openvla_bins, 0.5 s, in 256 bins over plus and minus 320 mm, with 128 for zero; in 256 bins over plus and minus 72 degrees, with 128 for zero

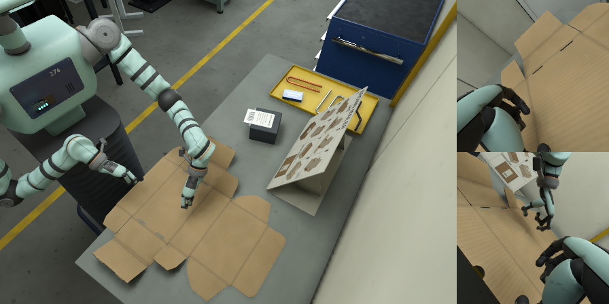R -353 108 1024, 22 65 73, 88 18 -43, 29, tips 13 11 91, 13 69 91, 5 36 63. L -131 164 1007, -1 58 81, 34 -76 55, 30, tips 13 -10 91, 13 -69 91, 5 -37 62. Base. Camera 1773, 1 -58 -81

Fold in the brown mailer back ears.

140 144 99 134 122 138 92 128 128 128 128 128 128 128 128 128 139 106 117 132 110 104 93 128 128 128 128 128 128 128 128 128 128 128 128
